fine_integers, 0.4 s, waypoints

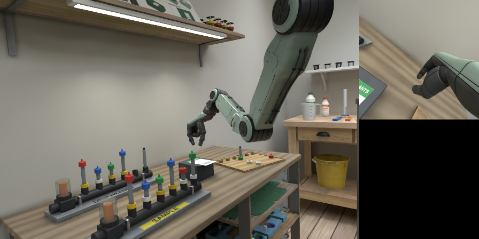R 558 -465 130, 3 -1 -100, 96 -27 3, 11, tips 19 35 148, 21 78 150, 8 52 90, -14 48 79. Base. Camera 102 762 378, 40 -91 -10, -92 -40 -6
55798,-46495,12963,24855,18760,322,1108,1942,3469,14850,2052,7763,14975,811,5212,8959,-1378,4792,7944,0,0,0

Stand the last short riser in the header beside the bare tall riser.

46281,-58183,13042,24853,18723,269,1111,1993,3517,14846,2045,7784,14975,807,5215,8973,-1391,4796,7897,12,2,-1
